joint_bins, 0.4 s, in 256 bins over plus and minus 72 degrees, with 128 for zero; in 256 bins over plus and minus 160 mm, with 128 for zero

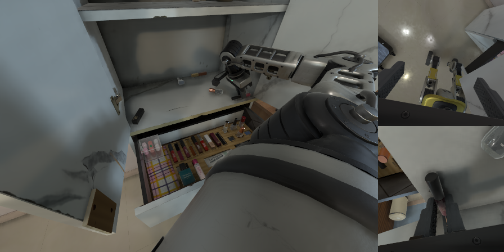R joints 107 102 -107 103 -120 105 117, 247 -622 990, -25 -43 -87, 87 -50 0, 15. L joints 138 36 -100 89 -51 108 -119, 385 165 1270, 0 -2 -100, 9 -100 2, 110. Torso joints 438. Base. Head -50 45. Camera 92 -62 1314, 45 -54 -71, -77 -64 0

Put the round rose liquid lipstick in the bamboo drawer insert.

130 126 135 133 129 132 120 25 128 128 128 128 128 128 128 255 128 128 128 128 128 128
